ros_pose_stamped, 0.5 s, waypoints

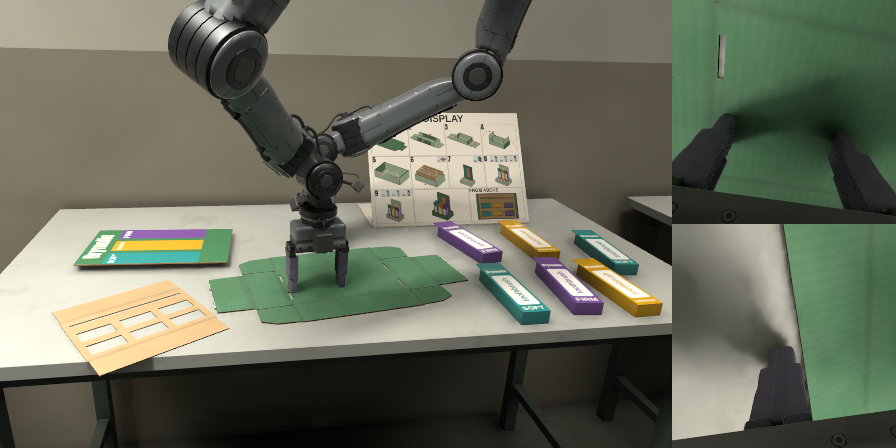R 339 8 18, -13 14 -98, -85 50 18, 0. L 219 145 15, 0 0 -100, -52 -85 0, 84. Base. Camera -410 855 481, 60 -72 -34, -76 -65 3
right_pose: {position: {x: 0.3388, y: 0.0084, z: 0.0185}, orientation: {x: 0.493, y: -0.865, z: -0.090, w: 0.021}}
right_gripper: {position: 0.0000}
left_pose: {position: {x: 0.2194, y: 0.1447, z: 0.0148}, orientation: {x: -0.963, y: 0.270, z: 0.001, w: 0.000}}
left_gripper: {position: 0.0837}
base: {forward: 0.0000, left: 0.0000, turn_left: 0.000}

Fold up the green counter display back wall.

right_pose: {position: {x: 0.3386, y: 0.0060, z: 0.0185}, orientation: {x: 0.493, y: -0.865, z: -0.090, w: 0.021}}
left_pose: {position: {x: 0.2198, y: 0.1445, z: 0.0079}, orientation: {x: -0.964, y: 0.266, z: 0.000, w: 0.001}}
left_gripper: {position: 0.0840}
base: {forward: 0.0002, left: 0.0000, turn_left: 0.000}
